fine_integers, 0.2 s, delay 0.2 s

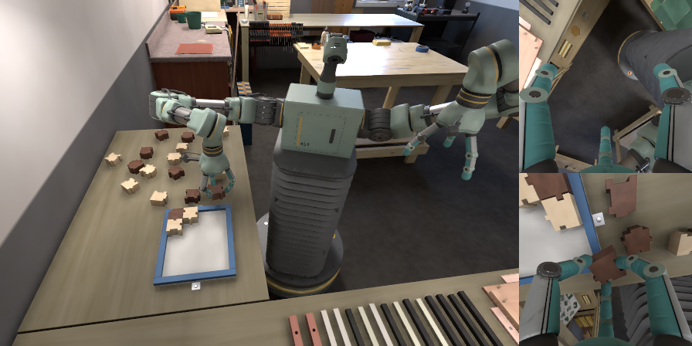R 375 -308 88, 1 -1 -100, -92 39 -1, 43, tips 0 -31 147, 22 12 146, -28 17 147. L 318 310 291, 0 0 -100, 0 -100 0, 142, tips 0 82 147, 71 -41 147, -71 -41 147. Base. Camera 982 -50 703, -75 -14 -64, -21 98 3
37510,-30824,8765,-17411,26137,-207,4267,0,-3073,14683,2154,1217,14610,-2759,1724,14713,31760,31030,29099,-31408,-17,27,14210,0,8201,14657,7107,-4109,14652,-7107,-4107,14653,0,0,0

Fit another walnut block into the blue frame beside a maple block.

39763,-31779,8748,-7411,30427,-240,2779,-100,-1663,14184,1237,636,14210,-1127,289,14011,31745,31046,29079,-31412,-14,15,14210,0,8202,14656,7107,-4109,14652,-7107,-4107,14653,2,2,1
